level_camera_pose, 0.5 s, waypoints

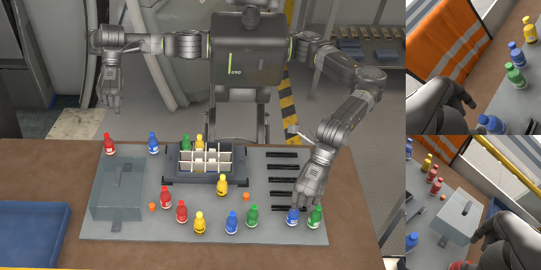R -266 873 946, 0 100 -6, -3 -6 -100, 20, tips 15 23 125, 15 71 125, 6 44 75, -10 40 66, -22 39 60. L 271 955 644, -3 100 -4, 52 5 85, 19, tips 15 -23 125, 15 -71 125, 6 -44 74, -10 -40 66, -21 -39 60. Base. Camera 1087, 0 73 69, 100 0 0
R433718486500600494497494400020t500500500i500500500m500500500r500500500l500500500 L568739411497600496552505585019t500500500i500500500m500500500r500500500l500500500 B500500500

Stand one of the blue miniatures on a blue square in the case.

L568745411497600495553506585018t500501500i500501500m500501499
